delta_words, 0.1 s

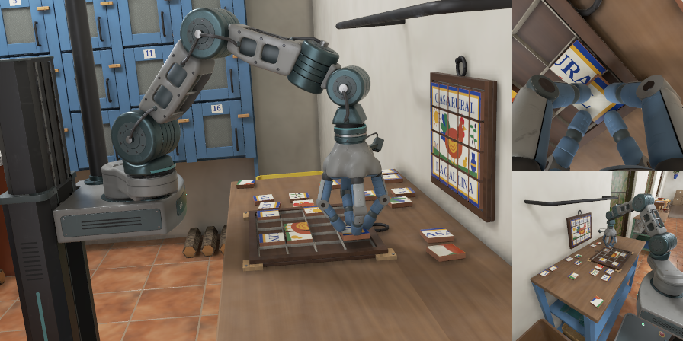R 160 349 1020, 0 100 1, 5 1 -100, 30, tips 0 -24 157, 24 0 157, 0 25 158, -24 0 158. Base. Camera 1224, -2 22 97, 100 8 0

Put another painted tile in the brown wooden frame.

R right 6 down 1 near 10 cw 2 close 15t500512495i482500492m500482491r518500491 B500500500
